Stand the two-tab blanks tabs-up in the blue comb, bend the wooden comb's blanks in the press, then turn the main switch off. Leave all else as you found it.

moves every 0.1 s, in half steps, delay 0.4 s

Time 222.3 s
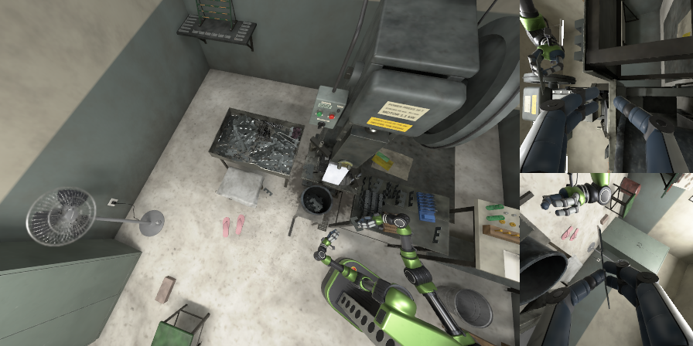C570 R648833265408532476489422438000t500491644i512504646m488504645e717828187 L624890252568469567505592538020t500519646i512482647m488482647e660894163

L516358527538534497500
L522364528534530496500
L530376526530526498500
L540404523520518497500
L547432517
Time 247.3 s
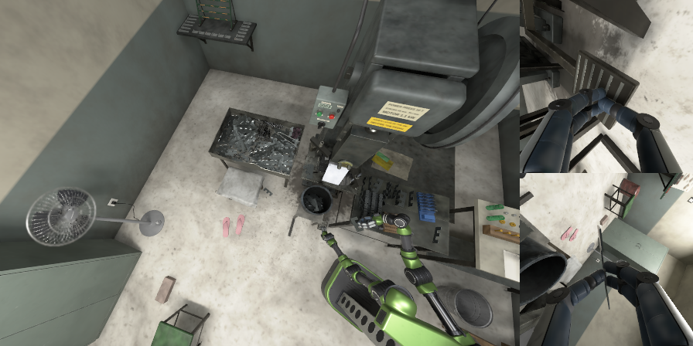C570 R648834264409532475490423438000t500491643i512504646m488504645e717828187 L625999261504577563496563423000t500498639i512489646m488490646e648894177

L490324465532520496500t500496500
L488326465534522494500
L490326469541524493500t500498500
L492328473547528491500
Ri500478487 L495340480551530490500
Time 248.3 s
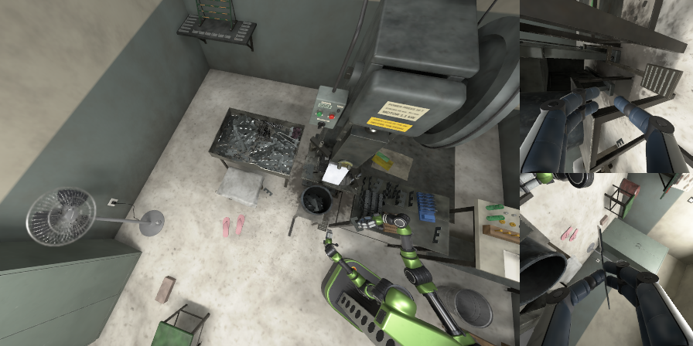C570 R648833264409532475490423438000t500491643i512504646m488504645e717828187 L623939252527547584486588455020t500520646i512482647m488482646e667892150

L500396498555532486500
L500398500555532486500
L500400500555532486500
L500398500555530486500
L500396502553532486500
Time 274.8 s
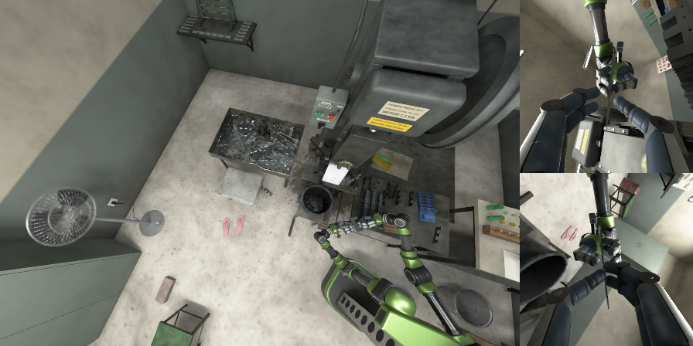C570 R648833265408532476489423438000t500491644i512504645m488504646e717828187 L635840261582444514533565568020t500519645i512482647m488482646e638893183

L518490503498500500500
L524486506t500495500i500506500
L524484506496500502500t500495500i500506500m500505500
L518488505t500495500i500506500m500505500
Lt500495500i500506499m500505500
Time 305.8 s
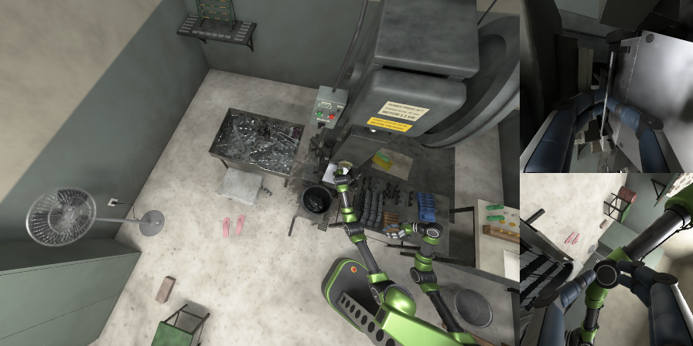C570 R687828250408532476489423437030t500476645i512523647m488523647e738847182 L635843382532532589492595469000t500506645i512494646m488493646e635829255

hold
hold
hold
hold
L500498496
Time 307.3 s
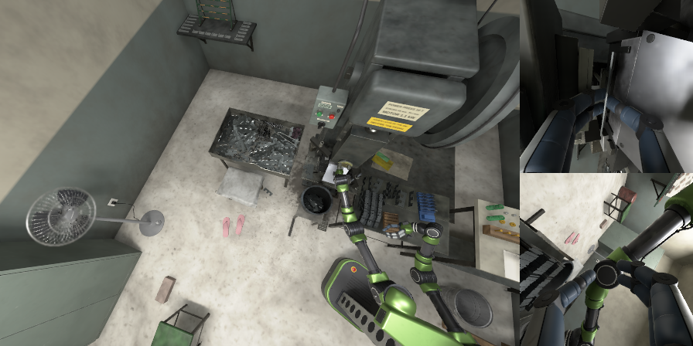C570 R687828250408532476489423437030t500476645i512523647m488523647e738847182 L635843382532532589492595469000t500506645i512494646m488493646e635829256

Lt500502500i500498500m500498500
Lt500503500i500497500m500497500
Lt500503500i500496500m500496500
Lt500505500i500494500m500494500
Lt500506500i500493500m500494500
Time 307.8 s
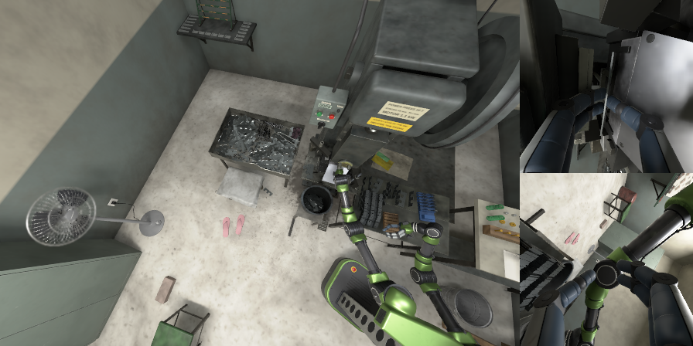C570 R687828250408532476489423437030t500476645i512523647m488523647e738847182 L635843382532532589492595469000t500508645i512493646m488492646e635829255

Lt500508501i500492500m500494500
Lt500510502i500492501m500493501
Lt500512503i500492501
L500492494t500513504i500491502
L499492490t500514505m500493502
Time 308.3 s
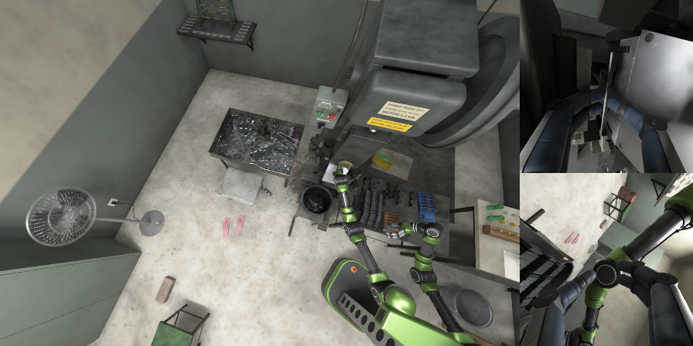C570 R687828250408532476489423437030t500476645i512523647m488523647e738847182 L635843382532532589492595469003t500509643i512490646m488489646e635830255

L497492484t500516505i500490502
L494490475t500517505i500490502m500493501
L489488461t500517505i500489502m500493501
L482486443t500517505
L476480422502502502500t500516504
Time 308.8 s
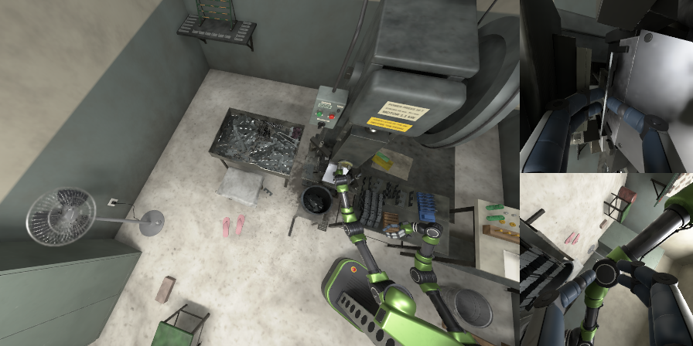C570 R687828250408532476489423437030t500476645i512523647m488523647e737847182 L635843382532532589492595469005t500509643i512489646m488487646e635830255

L472482410502502502500t500499500m500501500
L473480406504502502500t500491498i500499500m500504499
L478484412504504502500t500489497i500506499m500505499
L485488437i500507499
L493494463t500496499i500506499
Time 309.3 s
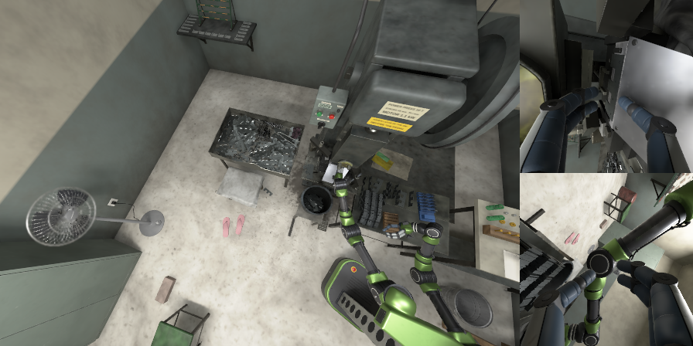C570 R687828250408532476489423437030t500476645i512523647m488523647e737847182 L632841373532531590492595470030t500527648i512480648m488480647e633839251

L497498484
L498500494500500500500m500501500
hold
hold
hold
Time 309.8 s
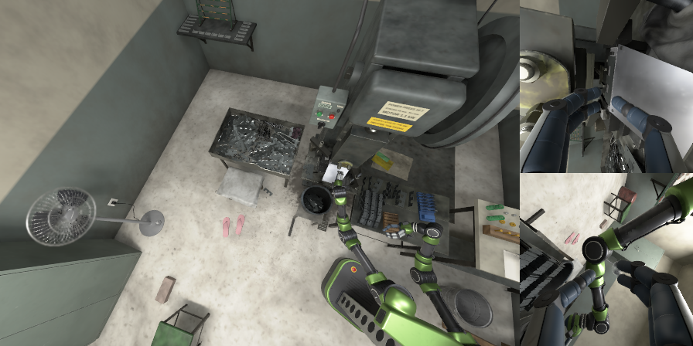C570 R687828250408532476489423437030t500476645i512523647m488523647e738847182 L628838360533529590490596472014t500516645i512485647m488485647e631851244

hold
hold
hold
hold
L498500466504500500500t500495500i500505500m500505500
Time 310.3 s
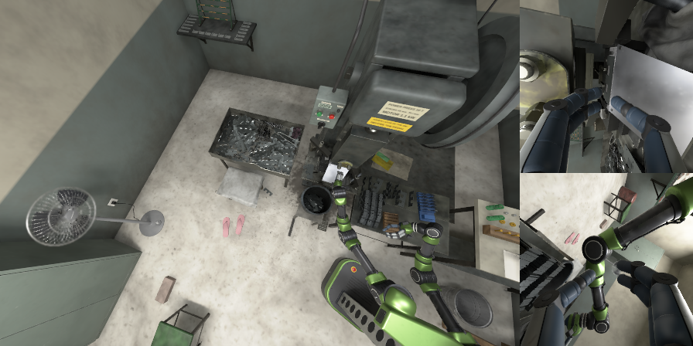C570 R687828250408532476489423437030t500476645i512523647m488523647e738847182 L628838359533530590490596472012t500515645i512485647m488486647e631851244

L495504431508498499500
L490510389512498497500t500495500i500505500m500505500
L488512361514496495500t500495500i500505500m500505500
L487514341517498493500t500495500i500505500m500505500
L486514331519496493500t500498500i500503500m500502500
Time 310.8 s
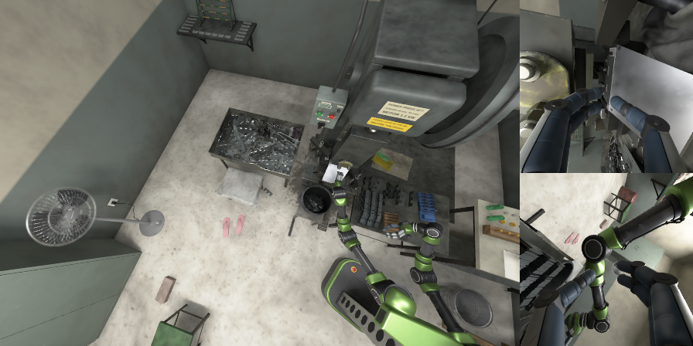C570 R687828250408532476489423437030t500476645i512523647m488523647e738847182 L628838357533529590490596473008t500513645i512487647m488488647e631852243

L488518327519498493500t500493497i500506498m500506498
L488524327518498495500t500484491i500513494m500513494
L490538329514498495500t500476484i500520489m500520489
L492550333512496497500t500478486
L496566339510496497500t500486492i500512494m500512494
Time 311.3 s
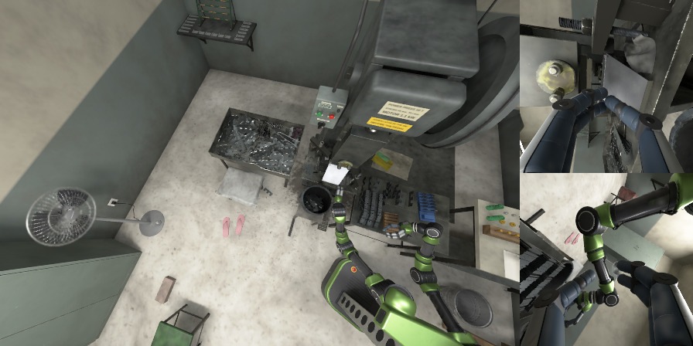C570 R687828250408532476489423437030t500476645i512523647m488523647e737847182 L625841329531518593494598483000t500507645i512494647m488494647e630872225

L497580345508496497500t500494497i500506497m500506497
L500596356504496498500t500500501i500501500m500501500
L502608366502494500500t500504502i500497501m500497501
L505620380498494502500
L506628390494494502500
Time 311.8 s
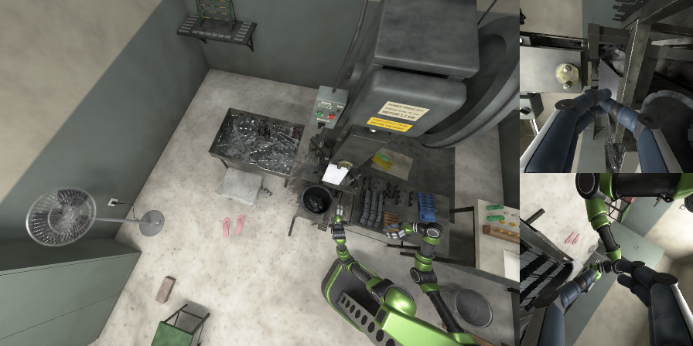C570 R687828250408532476489423437030t500476645i512523647m488523647e738846182 L623850296528509596497600492000t500500642i512498645m488498645e636889196

L505638402488494501500t500502500
L505644410482492503500
L506650422476492504500
L505654434470492506500t500502501
L506658448466492506500
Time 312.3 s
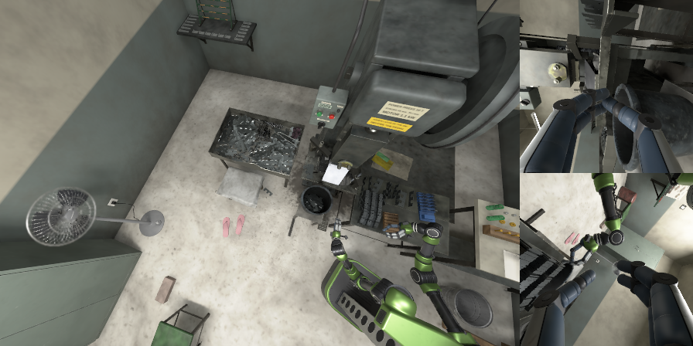C570 R687828250408532476489423437030t500476645i512523647m488523647e738846182 L623874271525509596497600491000t500503643i512495646m488496646e655895164

L503662460459490507500
L504664470455490507500
L504664476453490509500
L503664480451490509500
L503662486453490509500
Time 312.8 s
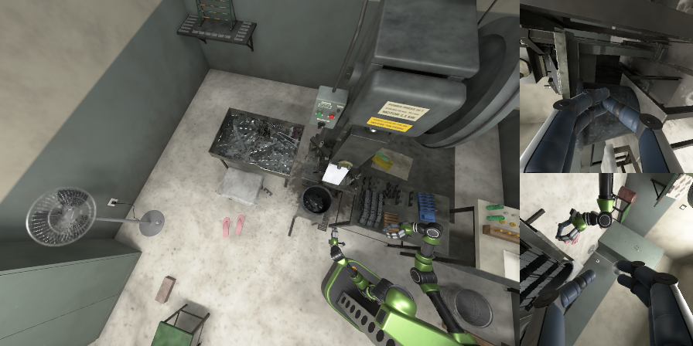C570 R687828250408532476489423437030t500476645i512523647m488523647e737846182 L624905258519527594496596473000t500504643i512496646m488496646e670891148

L502660494457492507500
L504656500462492505500
L503652508468492506500
L505646514472494504500
L507642521476494502500t500500501
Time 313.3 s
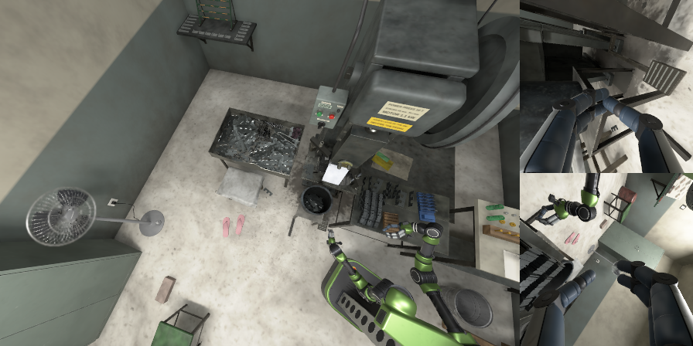C570 R687828250408532476489423437030t500476645i512523647m488523647e737846182 L624939253511556582494583444000t500504643i512495646m488495646e667891145

L506638527480494503500i500501500m500501500
L506636529482494503500
L506630527486496501500i500501500m500501500
L505616520490496501500
L503598512492498499500
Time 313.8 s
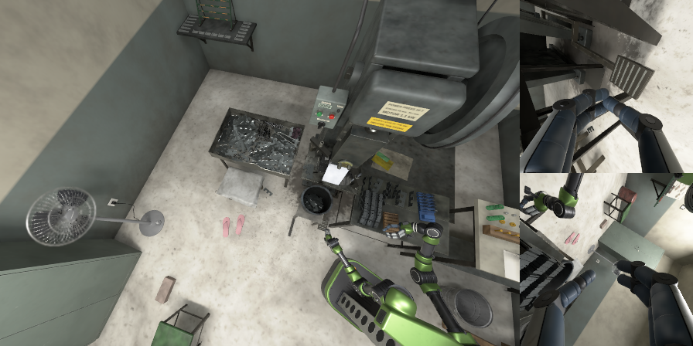C570 R687828250408532476489423437030t500476645i512523647m488523647e737846182 L625970256505572569495569428000t500504644i512495646m488495646e658894154

L504582504
L502570500
L500566500
L500566498t500499500i500505498m500505498
L500574498t500499500i500507497m500507497
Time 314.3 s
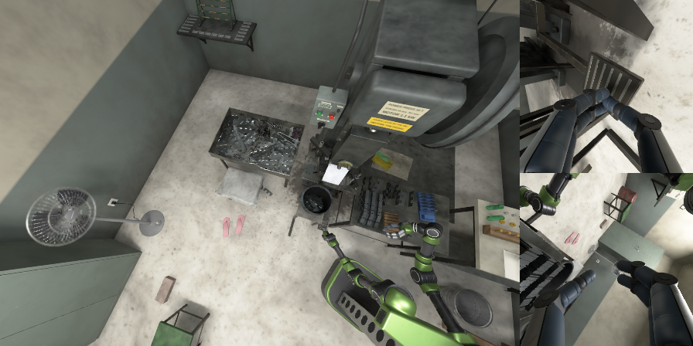C570 R687828250408532476489423437030t500476645i512523647m488523647e737846182 L626995260503578563496563422000t500504644i512495646m488495646e651895169

L500570498t500502502i500505498m500505498
L500556496
hold
hold
hold
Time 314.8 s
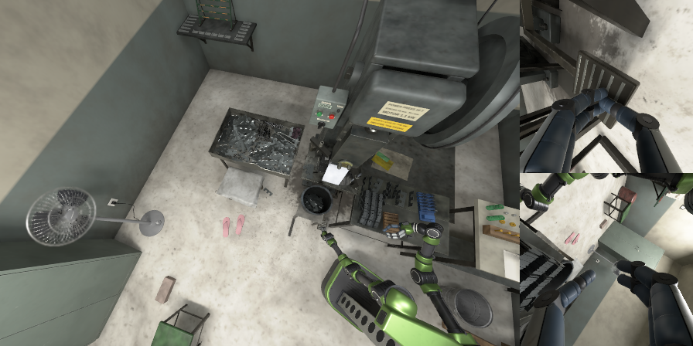C570 R687828250408532476489423437030t500476645i512523647m488523647e737846182 L625999261503577563496563423000t500499641i512493646m488494646e647894179

hold
hold
L502488498
L502456498t500508502i500503499m500503499
L500422496498500502500t500517504i500494500m500494500
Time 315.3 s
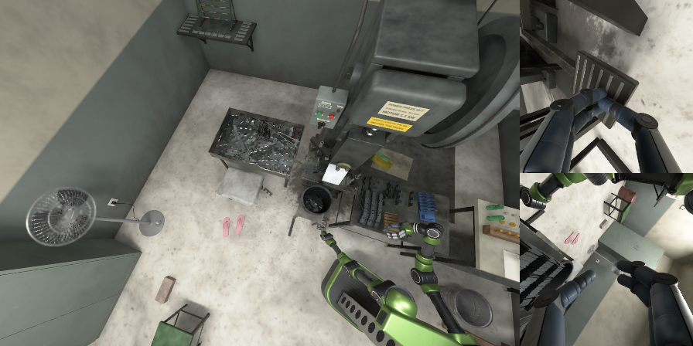C570 R687828250408532476489423437030t500476645i512523647m488523647e738846182 L625999261504577564496564423000t500498641i512492646m488492646e645893184

L500400494500502500500t500521504i500486501m500486501
L497376486506506498500t500524505i500485501m500485501
L494354477514510497500t500529506
L490330471524514498500t500514502i500495500
L490324465528516496500t500504501
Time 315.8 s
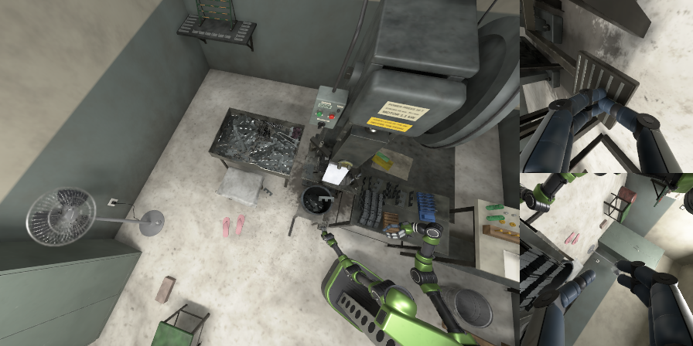C570 R687828250408532476489423437030t500476645i512523647m488523647e737846182 L625999261503577563496563423000t500498639i512490646m488490646e648894177

L490322467532518496500t500498500
L488322471534518496500
L490320475536514495500
L489320481540512495500
L493320491545508493500
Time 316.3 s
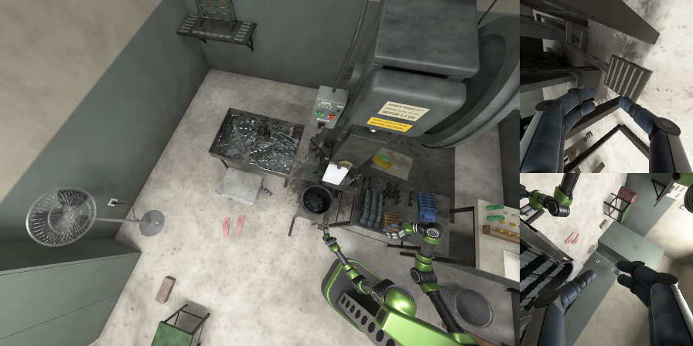C570 R687828250408532476489423437030t500476645i512523647m488523647e737846182 L624972256510570571492572431032t500526646i512477647m488477647e657894158

L492320499549504493500
L491320507553500492500
L493322514555498492500
L493322520557496492500
L490322525557496494500
